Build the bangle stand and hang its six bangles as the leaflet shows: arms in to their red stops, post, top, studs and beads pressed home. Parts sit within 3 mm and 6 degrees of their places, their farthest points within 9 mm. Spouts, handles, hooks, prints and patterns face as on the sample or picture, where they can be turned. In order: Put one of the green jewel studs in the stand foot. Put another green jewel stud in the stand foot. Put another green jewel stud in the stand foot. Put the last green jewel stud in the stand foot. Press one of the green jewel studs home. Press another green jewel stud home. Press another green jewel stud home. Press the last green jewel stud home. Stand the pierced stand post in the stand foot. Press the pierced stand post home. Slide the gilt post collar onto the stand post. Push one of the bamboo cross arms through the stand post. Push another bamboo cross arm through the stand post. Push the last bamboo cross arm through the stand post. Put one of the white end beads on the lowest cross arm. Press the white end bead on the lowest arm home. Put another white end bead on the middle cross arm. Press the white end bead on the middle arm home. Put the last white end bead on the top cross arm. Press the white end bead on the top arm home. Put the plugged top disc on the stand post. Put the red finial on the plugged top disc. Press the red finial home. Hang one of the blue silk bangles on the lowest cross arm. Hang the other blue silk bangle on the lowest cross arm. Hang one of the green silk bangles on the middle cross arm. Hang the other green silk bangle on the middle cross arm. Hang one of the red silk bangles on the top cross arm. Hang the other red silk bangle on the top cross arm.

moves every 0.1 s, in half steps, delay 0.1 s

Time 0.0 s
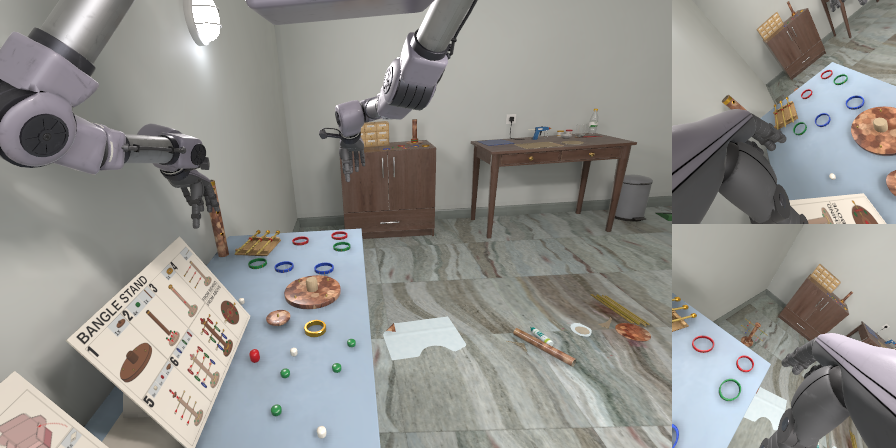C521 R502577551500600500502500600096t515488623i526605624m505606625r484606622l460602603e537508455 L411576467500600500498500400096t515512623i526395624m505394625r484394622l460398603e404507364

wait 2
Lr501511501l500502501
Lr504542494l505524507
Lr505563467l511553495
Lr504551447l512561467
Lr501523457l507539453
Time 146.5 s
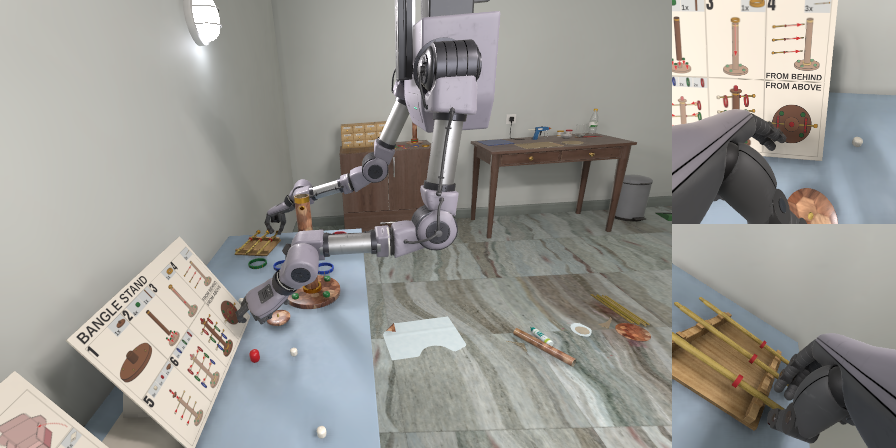C521 R421649612483599504404483522019t515530625i522564625m505563625r489540566l473537559e526580584 L442641457488583554593491535096t515512623i526394624m505394625r489460566l473462559e550587452

R497508499
hold
hold
hold
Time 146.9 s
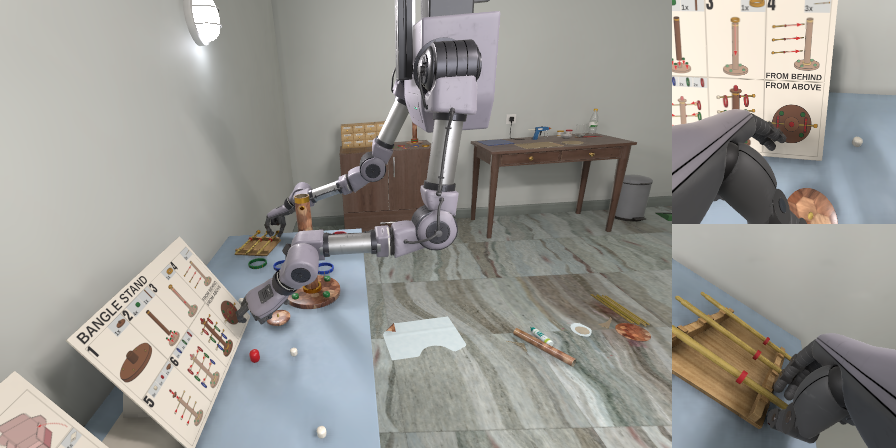C521 R421650612483598504404483522019t515530625i522564625m505563625r489540566l473537559e525579584 L442641457488583554593491535096t515512623i526394624m505394625r489460566l473462559e550587452

Rt500505500i500496500m500497500
Rt500506500i499495500m500496500
Rt500506500i499494500m500495500
Rt500506500i499494500m500495500
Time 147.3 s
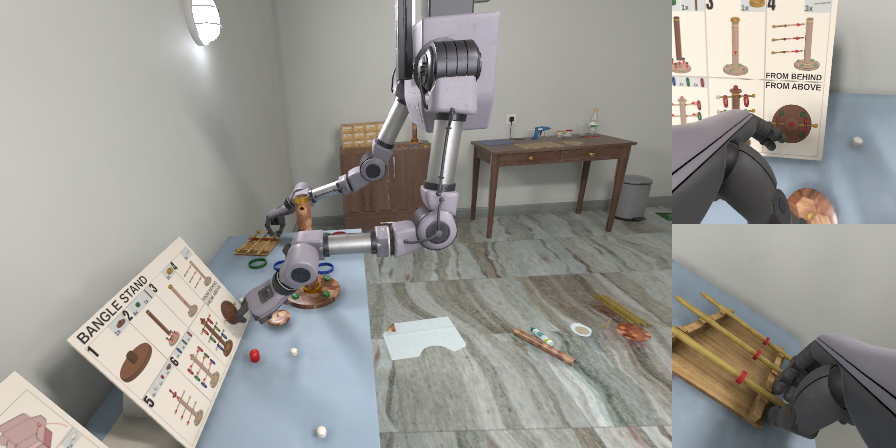C521 R421650612483599504404483522010t515535625i522560626m505560625r489540566l473537559e525579584 L442641457488583554593491535096t515512623i526394624m505394625r489460566l473462559e550587452

Rt500505500i499494500m500495500
Rt500505500i499494500m500495500
Rt501504499i500497499m500499500
Rt501510496i500495497m500497498r500500499l500500499
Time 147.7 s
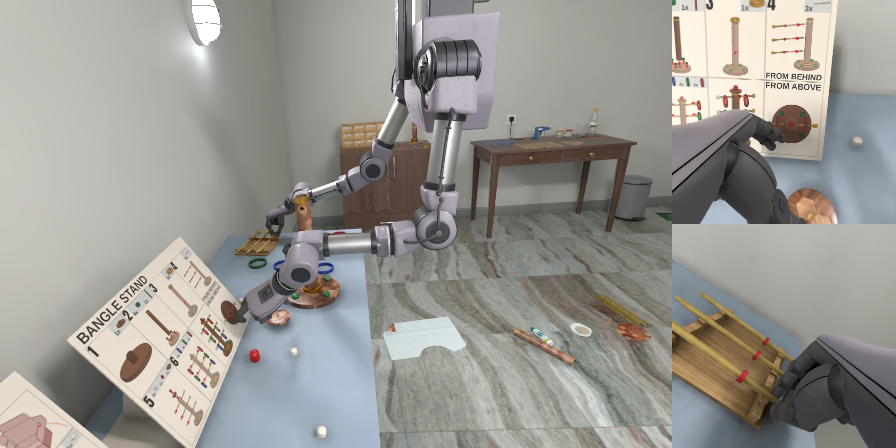C521 R421650612483598504404483522005t515537626i521556627m505556626r489540566l473537559e525579584 L441641457488583554593491535096t515512623i526394624m505394625r489460566l473462559e550587452

Rt502516493i499493496m500495496r500500497l500500497
Rt502517493i499491496m500493496
Rt502516494r500500497
Rr500500497l500500498
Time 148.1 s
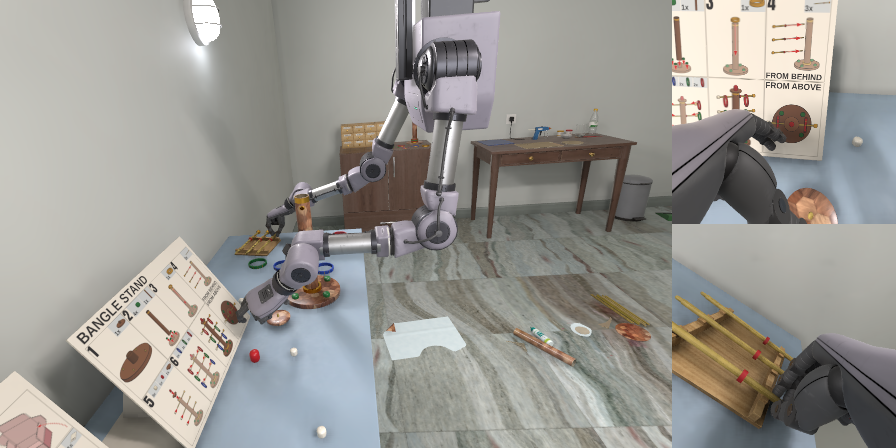C521 R421650612483599504404483522003t515539624i521556625m505556625r489540562l473537556e525579584 L442641457488583554593491535096t515512623i526394624m505394625r489460566l473462559e550587452

Rl500500498
Rr500500497l500500498
Rr500501497l500500498
hold
Rr500501498l500501498
R500498500 Lt500492502i499507501m500503500
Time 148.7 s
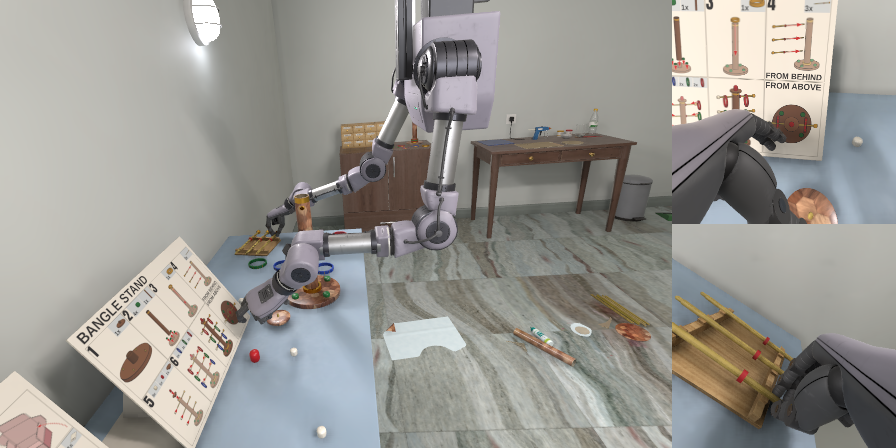C521 R421650612483599504404483522003t515539624i521556625m505556625r488541558l473538554e525579584 L442641457488583554593491535096t515512623i526394624m505394625r489460566l473462559e550587452

R500494500r500501498l500501498 Lt500488502i499510501m500506500
R500488500 Lt500486501i499512501m500509500
R498480501500498500500 Lt500488500i499510500m500511500
R494470496499496498500r500501499l500501499 Lt500490500i499510500m500511500
